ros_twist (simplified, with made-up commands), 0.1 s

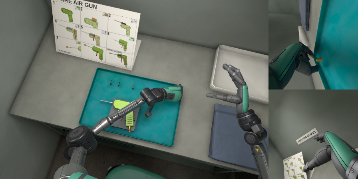R 558 -100 361, 26 96 -11, 90 -20 38, 96, tips 15 -12 123, 21 106 124, 4 106 125, -13 107 122, -28 104 102. L 615 22 36, 72 0 -69, 0 100 0, 18, tips 15 -24 125, 15 -69 125, 7 -44 75, -10 -40 66, -21 -39 60. Camera 159 75 1087, 35 12 -93, 33 -94 0

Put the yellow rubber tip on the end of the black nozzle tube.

right_twist: {linear: {x: 0.000, y: 0.000, z: 0.000}, angular: {x: 0.00, y: 0.00, z: 0.00}}
right_gripper: {position: 0.096}
right_thumb: {thumb_x: 0.000, thumb_y: 0.000, thumb_z: 0.000}
right_index: {index_x: 0.000, index_y: 0.000, index_z: 0.000}
right_middle: {middle_x: 0.000, middle_y: 0.000, middle_z: 0.000}
right_ring: {ring_x: 0.000, ring_y: 0.000, ring_z: 0.000}
right_little: {little_x: 0.000, little_y: 0.000, little_z: 0.000}
left_twist: {linear: {x: 0.004, y: -0.001, z: -0.047}, angular: {x: 0.00, y: 0.00, z: 0.00}}
left_gripper: {position: 0.017}
left_thumb: {thumb_x: 0.000, thumb_y: 0.000, thumb_z: 0.000}
left_index: {index_x: 0.000, index_y: 0.000, index_z: 0.000}
left_middle: {middle_x: 0.000, middle_y: 0.000, middle_z: 0.000}
left_ring: {ring_x: 0.000, ring_y: 0.000, ring_z: 0.000}
left_little: {little_x: 0.000, little_y: 0.000, little_z: 0.000}
